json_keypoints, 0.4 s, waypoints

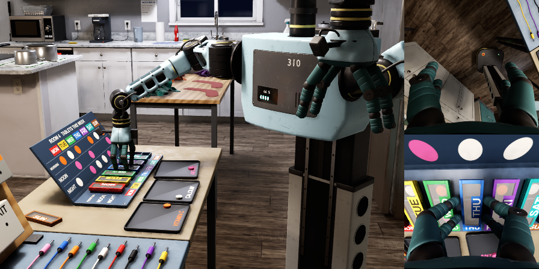R 170 -630 44, 0 0 -100, -77 -63 0, 39, tips 19 -28 130, 19 28 131, -19 28 130, -19 -28 130. L 358 310 401, 0 0 -100, 0 -100 0, 112, tips 19 66 131, 19 -66 131, -19 -66 131, -19 66 131. Base. Camera 1019 708 572, -65 -72 -26, -74 67 -1
{"right": {"points": [169.5, -630.1, 163.9, 192.6, -611.0, 43.9, 146.6, -648.6, 43.8], "thumb": [18.6, -27.8, 130.0], "index": [18.6, 27.8, 130.6], "middle": [-18.6, 27.8, 130.5], "ring": [-18.6, -28.2, 130.4]}, "left": {"points": [358.3, 310.5, 520.6, 358.1, 244.6, 400.5, 358.0, 376.3, 400.6], "thumb": [18.6, 66.1, 131.0], "index": [18.6, -66.1, 131.0], "middle": [-18.6, -66.1, 131.0], "ring": [-18.6, 66.1, 131.0]}, "base": [0.0, 0.0, 0.000]}

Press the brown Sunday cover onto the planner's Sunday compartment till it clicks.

{"right": {"points": [203.4, -573.1, 182.5, 229.3, -553.8, 62.3, 175.7, -592.8, 62.7], "thumb": [18.6, -31.5, 130.9], "index": [18.6, 30.7, 130.6], "middle": [-18.6, 31.4, 131.0], "ring": [-18.6, -31.4, 130.4]}, "left": {"points": [357.8, 310.7, 520.2, 357.6, 244.7, 400.3, 357.5, 376.4, 400.2]}}
